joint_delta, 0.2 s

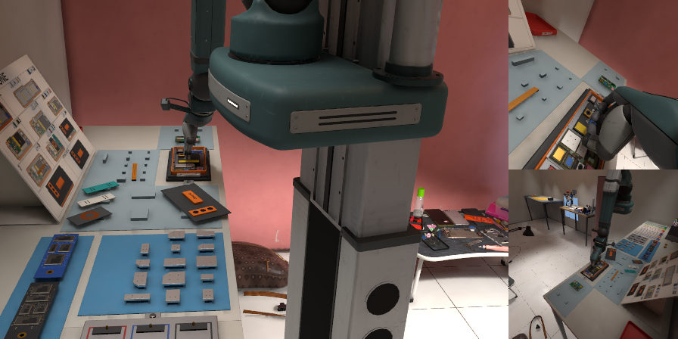R joints 89 66 106 -26 16, 89 -518 31, 17 3 -99, -21 -98 -7, 1, tips 18 34 106, 18 57 108, 7 44 65. Torso joints 803. Base. Camera 355 767 527, -31 -87 -38, -95 32 3

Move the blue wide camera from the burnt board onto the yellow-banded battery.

R509525446528498499t500503498i500498499m500500500 B500500500
